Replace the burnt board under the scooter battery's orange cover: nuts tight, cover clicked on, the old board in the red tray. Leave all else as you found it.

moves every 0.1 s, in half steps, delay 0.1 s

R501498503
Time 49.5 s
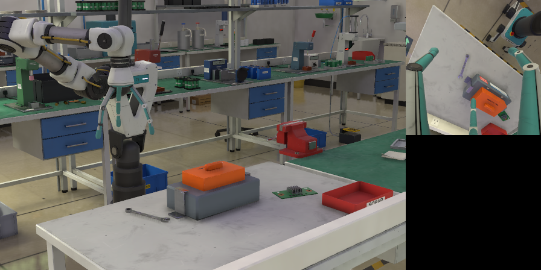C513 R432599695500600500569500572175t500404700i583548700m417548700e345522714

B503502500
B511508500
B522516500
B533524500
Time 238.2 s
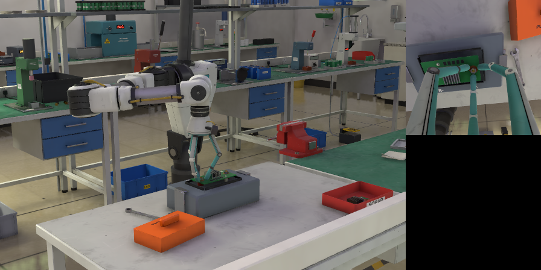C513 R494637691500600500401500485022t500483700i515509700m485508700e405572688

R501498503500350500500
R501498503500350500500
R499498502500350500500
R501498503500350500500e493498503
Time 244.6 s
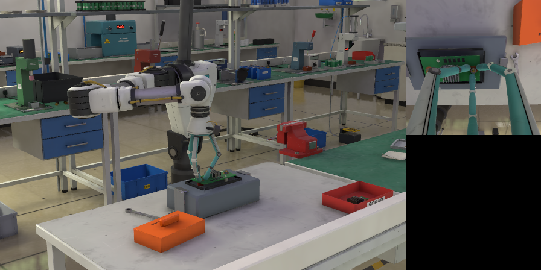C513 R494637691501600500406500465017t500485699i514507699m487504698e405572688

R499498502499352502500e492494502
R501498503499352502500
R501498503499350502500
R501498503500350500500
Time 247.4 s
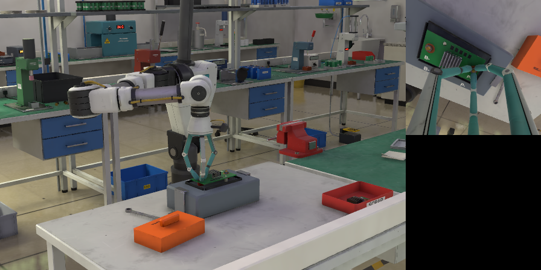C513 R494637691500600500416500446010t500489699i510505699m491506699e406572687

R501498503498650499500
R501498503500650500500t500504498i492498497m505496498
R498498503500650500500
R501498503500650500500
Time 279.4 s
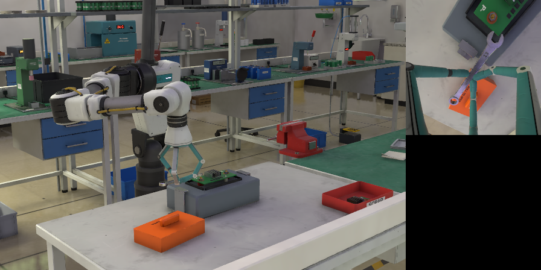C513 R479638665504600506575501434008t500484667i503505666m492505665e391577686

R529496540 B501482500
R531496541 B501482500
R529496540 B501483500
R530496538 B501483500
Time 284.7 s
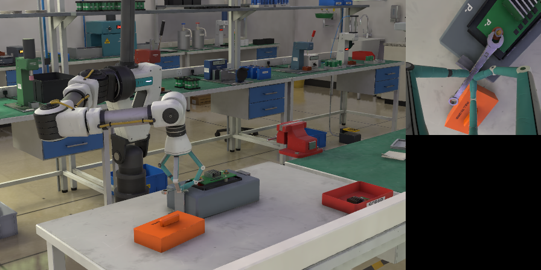C513 R480646673509599508575499434008t500484667i503505667m492505665e386583664

R500496507
R503496509
R507496512
R509496513
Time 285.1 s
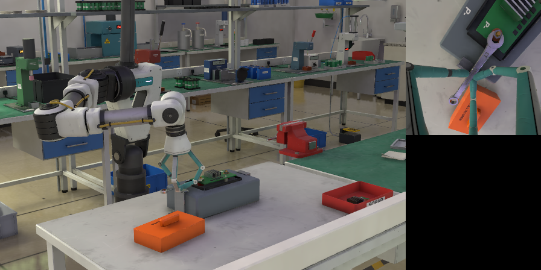C513 R480646675508599509573500432008t500484667i503505666m492505665e385584664

R507496512498500499500
R501498513497504498500
R495498511497508498500
R493496510497508498500
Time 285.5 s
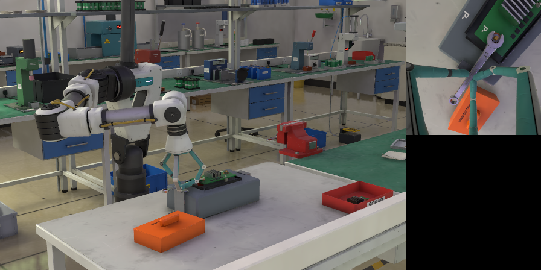C513 R480646676509599508573499432008t500484667i503505666m492505665e386584664

R496496507498506499500
hold
hold
hold
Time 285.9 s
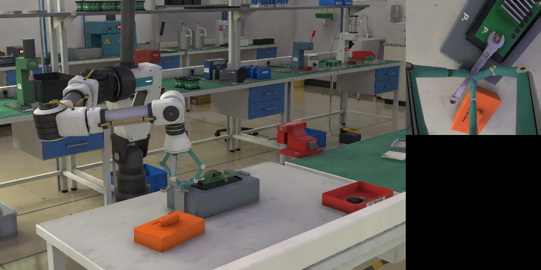C513 R480646676510599507571498429008t500484667i503505666m492505665e385584664

R500498504498502499500t500512493i496489495m503495498
R496496507497506498500t500517489i490485490m509491493
R490496515497518498500t500520487i487484487m512490491
R483496522497532498500
R479498529498544499500t500518489i488484489
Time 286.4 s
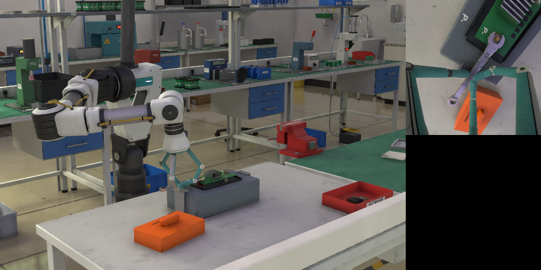C513 R479646678511599505565496424007t500485666i502505665m492504665e383583664

R479498532500548500500
R480498535500550500500
R483498537498550499500e482492502
R484496540498552499500
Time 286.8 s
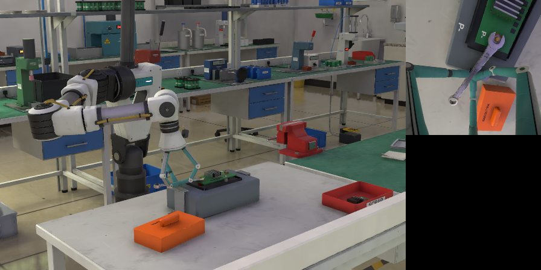C513 R476646681512599502546496411007t500485666i501504665m492504665e381583665

R487496542497552498500
R489496543497552498500
R493498543496550500500
R496498543497550501500
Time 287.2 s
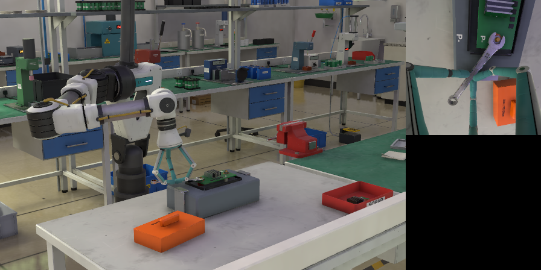C513 R474646688513599496516494401007t500485666i501505665m492504665e381582665

R499496542497550501500i489483489
R501496543497552501500
R505496544497552501500
R507498545496552500500
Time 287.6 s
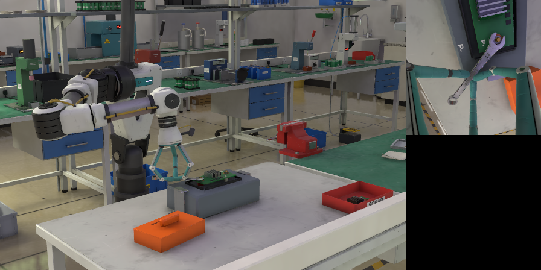C513 R474646693511599491488493401007t500485665i501505665m492504665e386583664

R511498545496552500500
R514498545496550502500
R518496542496550502500
R521496542496550502500i489481489
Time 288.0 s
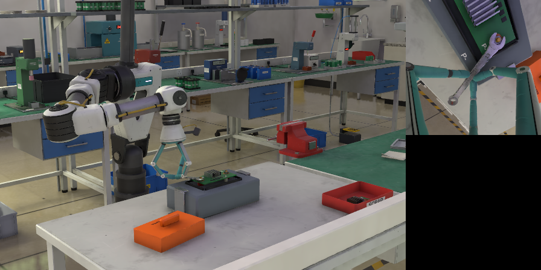C513 R475646698508599488464491407007t500485665i501505666m492505665e392584664

R522496540496552502500
R526498541496552502500e568496501
R528498537496552502500e568480501
R531496537496550502500e567468503
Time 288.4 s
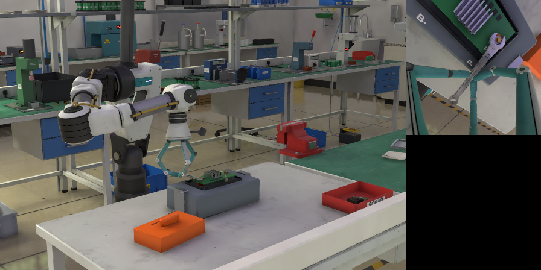C513 R478646703502599485437489423007t500486665i501505666m492505665e406585664

R535496534496550502500e566460505
R539496532498550503500t500516491i490480488m512490490e567460507
R540498530498552503500e564456508
R542496527498552503500e560466510
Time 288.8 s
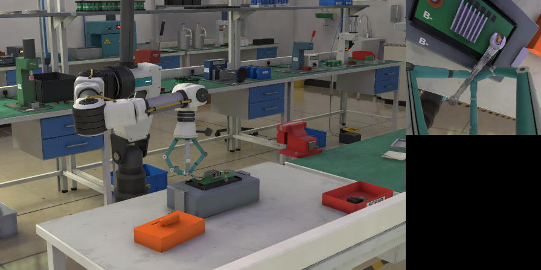C513 R482646707496599484419488443007t500486665i501506666m492506665e416579665

R541496524498550503500
R537496519499540502500
R529496514499526502500
R521496511497514501500
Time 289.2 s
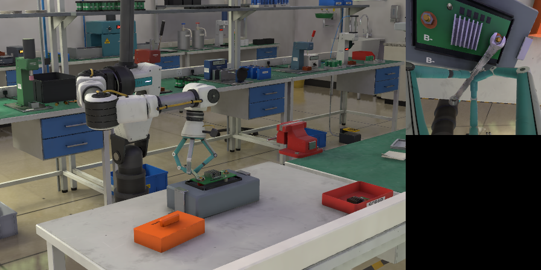C513 R486646710491599485408486464007t500487664i502506666m492506665e423576666

R516496508498506499500
R508496505500502496500
R502496504502498489500
R496496502504494486500i490478487m512489489
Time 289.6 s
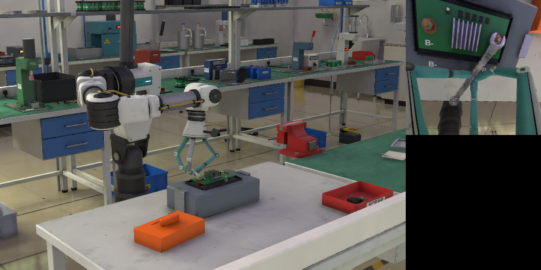C513 R486646710493599486407489466007t500486665i502506666m492506665e423576666

R493496500505492484500t500514493
R488498500504490486500
R487498499502488489500
R491498499502488494500
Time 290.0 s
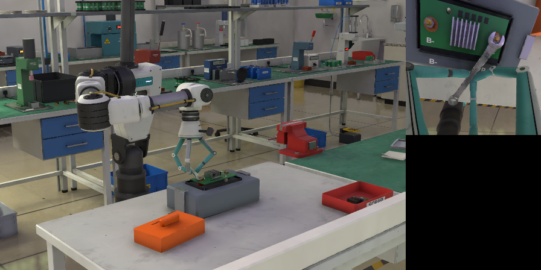C513 R485646709502599488408497462006t500484666i502504665m493503664e415577664

Rt500517490i490481489m512492490
hold
hold
hold
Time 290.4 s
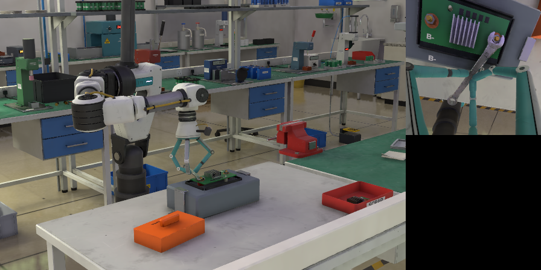C513 R485646709504599489409499459006t500483667i502503665m493503664e412577664

hold
Rt500518489i491481490m511493491
R499498502
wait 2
Rt500516491i493484493m509494493
R499496502t500514493i495486496m507495495
R496494507t500512494i496488497m505495496
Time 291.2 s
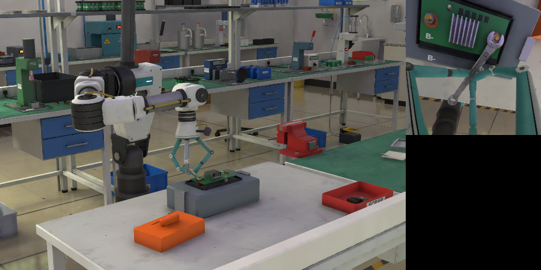C513 R485646709504599488409498459006t500483667i502503665m492503664e412577664

R492494512i497489497m504496496
R488494518t500511494i498490497m503496496
R486492525i498491497
R485480526t500510495m502496497
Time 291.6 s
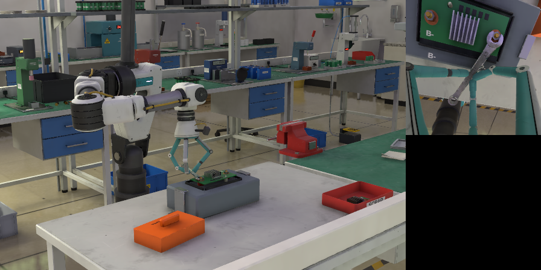C513 R483646711504599488409498459007t500483667i502503666m492503664e412577664

R483468522i498491498
R477458502500496500500m502497498
R470456473499492502500i499492498
R460466441499486502500
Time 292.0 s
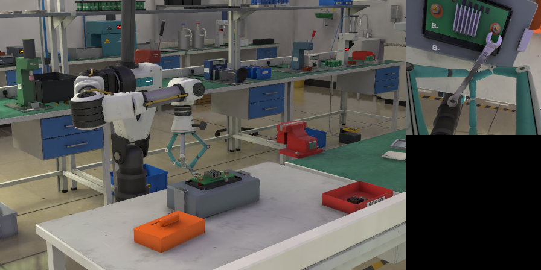C513 R481641712504599488409499458008t500483667i503504666m492503664e412576664

R454480420498482503500i498492497m501497498
R448490407498478503500
R447496401498478503500
R448496400498476503500e383494508
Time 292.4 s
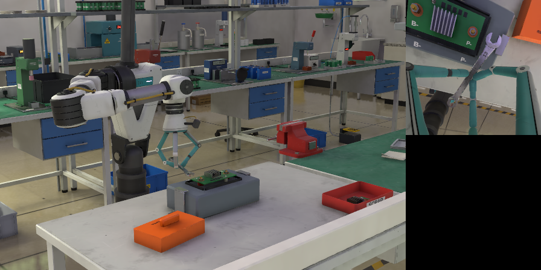C513 R474638700504599488414497449008t500483667i502504666m492504664e398574663

R448498400498478503500
R448496400498478503500
R448498400498478503500
R448496400499478502500
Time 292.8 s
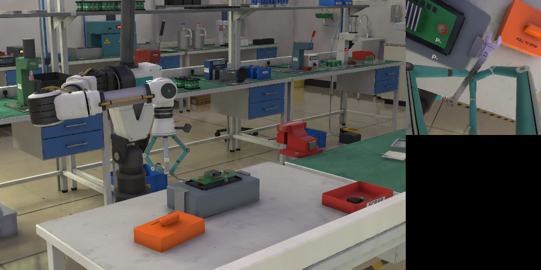C513 R465638684503599488421495439008t500483667i502504666m492504664e381573664

R448496400499476502500
R448496400498476503500
R448498400498476503500m501497499
R450504401497478501500
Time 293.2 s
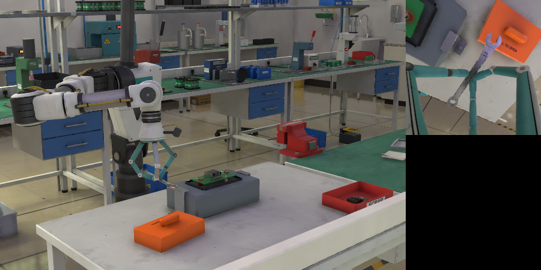C513 R457638667504599488430494429008t500483667i502504666m492504664e368573667

R451512406495478497500
R458532425490482489500
R467552448488486482500
R477572473485492476500
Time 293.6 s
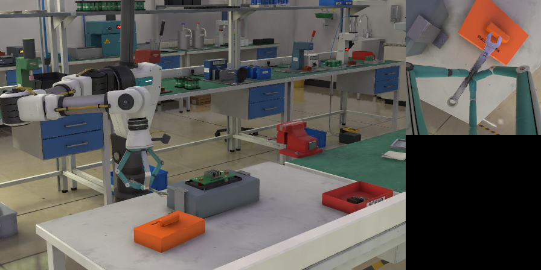C513 R450643652509599486438494422008t500483667i502504666m492504664e355574672

R485582490484496473500
R490584501483498470500
R492580505485498471500
R494564506487498475500t500510494m500497500
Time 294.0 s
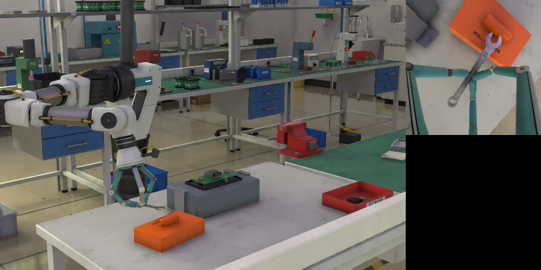C513 R449656650523595478439497421008t500483667i502504666m492504664e345575678

R496548507
R498534506
R500524504498500496500
R501514503
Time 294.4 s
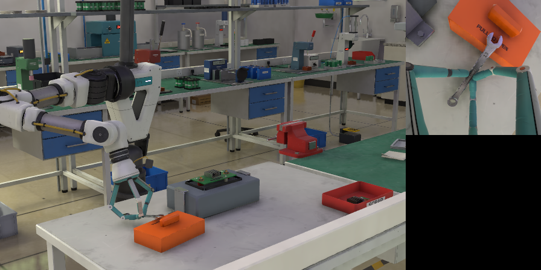C513 R449663650530592475439498420008t500483667i502504666m491504665e341576681

R501506503
hold
hold
hold
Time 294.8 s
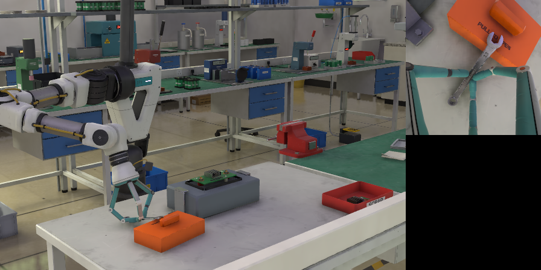C513 R449664650530592475439498421008t500483667i502504666m491504665e341576681

hold
Rt500505497i499496499m500499500
Rt500500501i499500500m501500500
Rt500499500i501500500m499500500
Rt500499500i502500500m498501500
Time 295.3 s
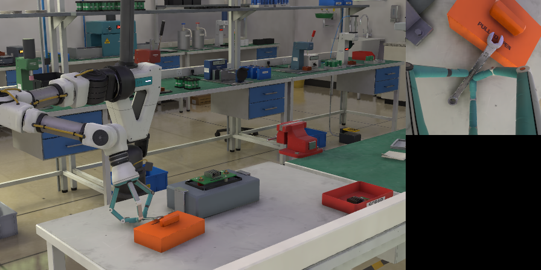C513 R449664650530592475439498421010t500482668i502505667m491504665e341576681

Rt500498499i503501500m497501500
Rt500498499i503501500m497501500
Rt500495500i510504500m495503501
Rt500497500i513505500m495504501
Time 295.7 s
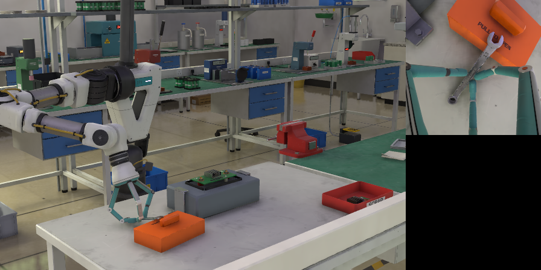C513 R449664650530592475439498420018t500478667i507507667m487506666e341576681

R501498503t500499500i510503500m496503501
Rt500503500m498502501
Rm499501501
hold
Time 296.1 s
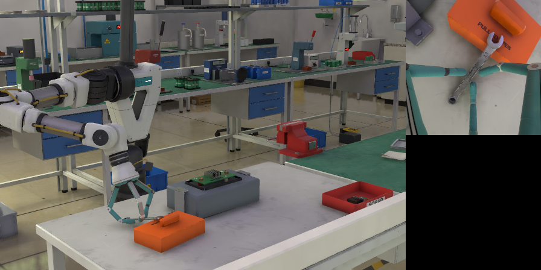C513 R449664650530592475439498421027t500478667i517510667m483509667e341576681

Rt500501500
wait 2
R500496504503502502500
R500496504508506505500
R500496507511510509500
R500496507513512513500
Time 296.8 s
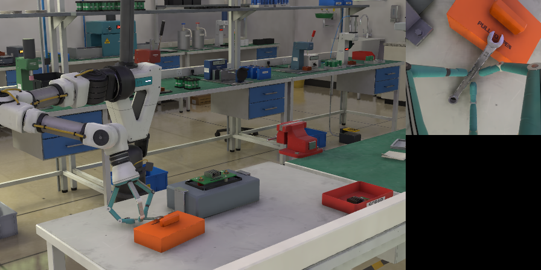C513 R449664650528593477437500422027t500480667i517510667m483510667e343576680

R499496509511510512500
R500496507510510511500
R500498504506506506500
R501500503
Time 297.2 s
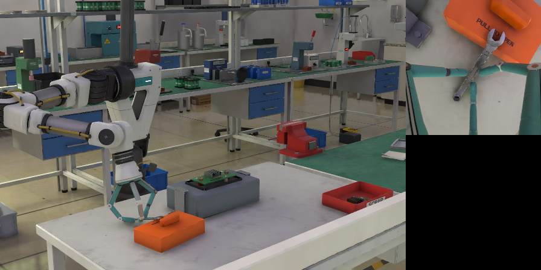C513 R448664651521596481434500425027t500480667i517510667m483510667e346577678

hold
R501500503
hold
Rt500505500i496498500m504498500
hold
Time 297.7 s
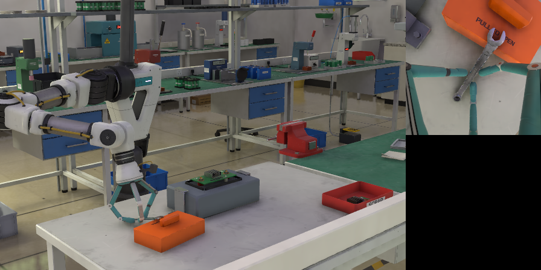C513 R448665651521596482433500426027t500480667i517510667m483510667e347577677

Rt500505500i496498500m504498500
Rt500499500i496497500m504498500
Rt500499500m499500500
Ri496497500m499500500
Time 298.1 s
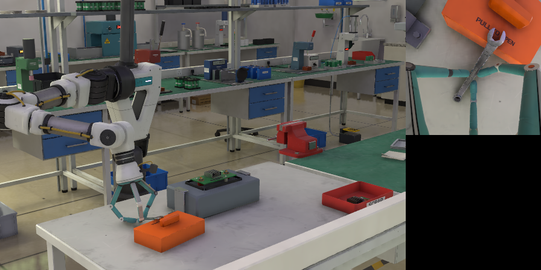C513 R448665651521596481433500426017t500483668i512508667m488507667e347577677

Ri496497500
Ri496497500
Ri496497500
Ri496496499
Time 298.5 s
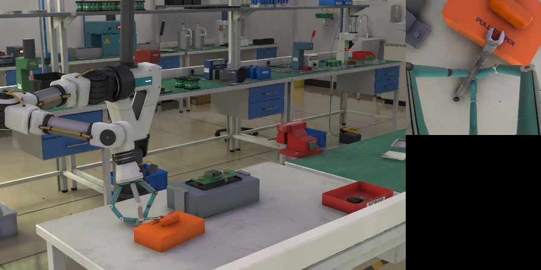C513 R448665651521596481433500426016t500482668i509506668m487508667e347577677

Ri495496499
hold
Rt500503498i498498498m502499499
Rt500506497i496496496m505497497
Rt500508495i493494494m508495495
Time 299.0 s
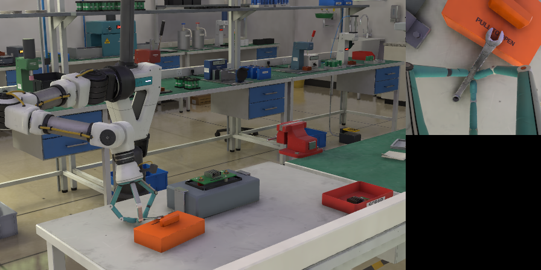C513 R448665651521596482433500426014t500482668i505505668m487508667e347577677

Rt500508496
Rt500508496m504497498
Ri495493496m503498499
hold
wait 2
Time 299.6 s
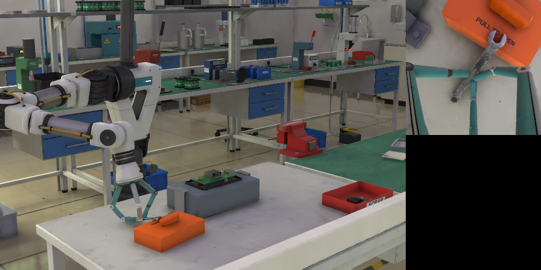C513 R448665651521596481433500426008t500484667i502505666m492505665e347577677

hold
hold
R500496504
Rt500508496i496492496
hold
R501496503
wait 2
R501478503
R501456503
R501424503
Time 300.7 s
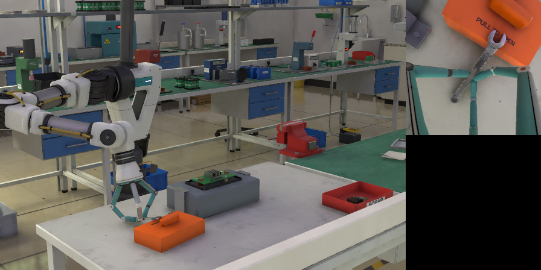C513 R448663651521596481433500426008t500484667i502505666m492505665e347577677

R501398506i497491496m503497499
R507378514500502500500
R516372527502504501500e507478493
R536400554503508502500
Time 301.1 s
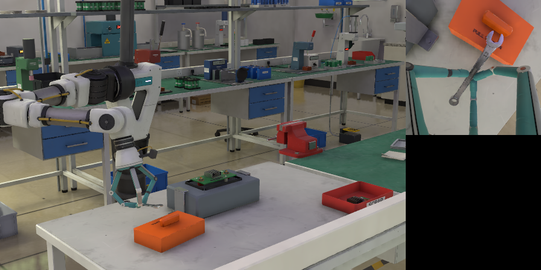C513 R449648652521596481433500426008t500484667i503505666m492505665e346574678

R557436582505510503500
R571470603508514503500
R578486612508516503500
R580492616508516503500
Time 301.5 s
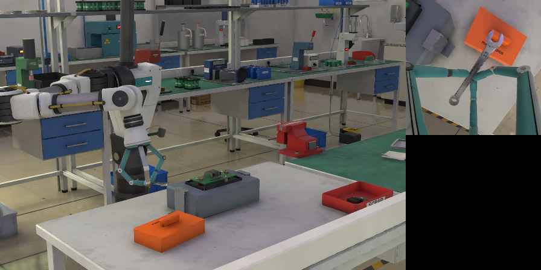C513 R455639662519597483429501429008t500484667i503505666m492505665e353573673

R580496616508516503500m501498500e613500458
R580498616508516503500e619498463
R580498616508516503500
R580496616506516502500
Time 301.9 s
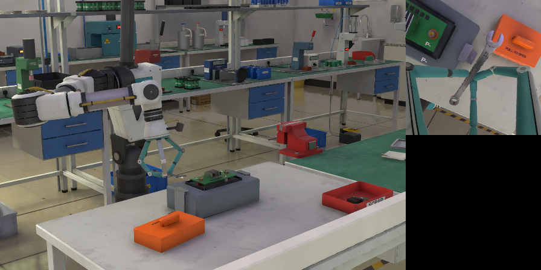C513 R468638680516598485423503436008t500484667i503505666m492505665e372573666

R580496616505516503500
R582496617505516503500
R580498616507516504500e648500500
R580498616508516503500
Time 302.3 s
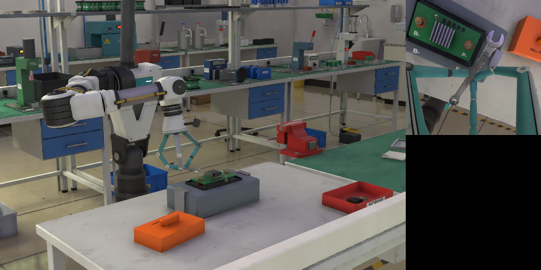C513 R480638697513598487418503443008t500484667i503505666m492505665e395574663

R579498618508516503500
R579496618506516502500i497490496
R578498615506516502500
R571506603505514503500
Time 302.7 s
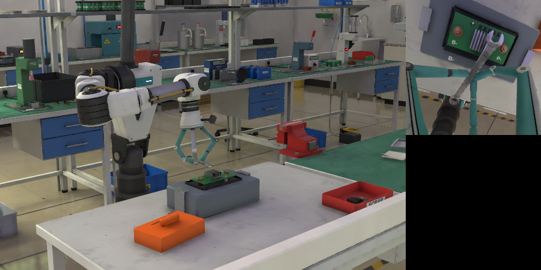C513 R494638718510599490413504452008t500484667i503504666m492505665e425574667

R560516588503512502500
R539530561
R520540535
R507534514501502498500
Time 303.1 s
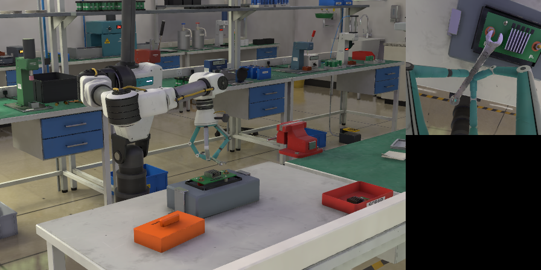C513 R503641731508599491410503457008t500483667i503504666m492505665e439576672

hold
hold
hold
hold
